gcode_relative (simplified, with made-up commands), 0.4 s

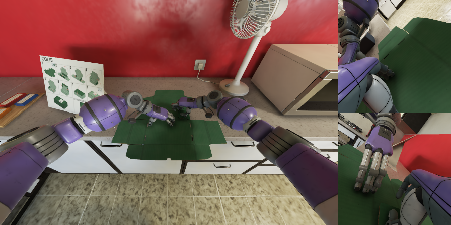R 585 -49 911, 13 39 -91, 29 86 41, 16, tips 18 26 106, 17 70 108, 6 44 75, -10 40 66. L 510 43 904, 19 -1 -98, -2 100 -2, 96, tips 16 14 122, 21 -106 124, 4 -109 125, -13 -107 122. Base. Head 0 46. Camera 130 0 1387, 69 0 -72, 0 -100 0

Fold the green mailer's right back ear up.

T1 G91 G1 X0.2 Y-10.8 Z44.5 A-3.5 B1.2 C-0.1 S17.5
T1 M100 (thumb) 0.1 -1.0 0.0
T2 G91 G1 X0.0 Y0.0 Z0.0 A0.0 B0.0 C0.0 S90.2
T2 M100 (thumb) -0.7 -2.6 0.6
T2 M100 (middle) 0.2 1.2 0.2
